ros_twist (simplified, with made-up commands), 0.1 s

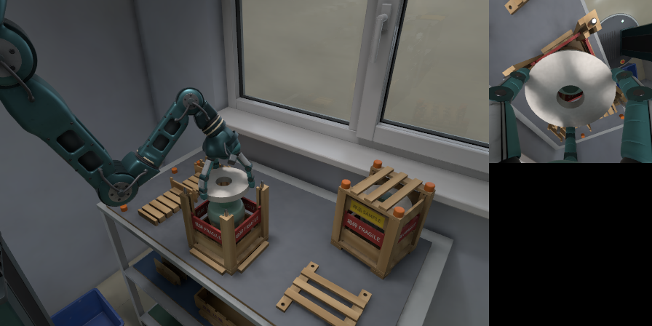R 461 -60 255, -1 1 -100, -71 71 1, 136, tips 0 -77 153, 66 38 153, -66 38 154. Base. Camera 92 -703 775, 48 70 -53, 81 -58 -4

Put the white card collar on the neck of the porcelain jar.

twist: {linear: {x: 0.006, y: 0.000, z: -0.059}, angular: {x: 0.00, y: 0.00, z: 0.00}}
gripper: {position: 0.121}
thumb: {thumb_x: 0.000, thumb_y: 0.000, thumb_z: 0.000}
index: {index_x: 0.000, index_y: 0.000, index_z: 0.000}
middle: {middle_x: 0.000, middle_y: 0.000, middle_z: 0.000}
cmd_vel: {linear: {x: 0.000, y: 0.000}, angular: {z: 0.00}}
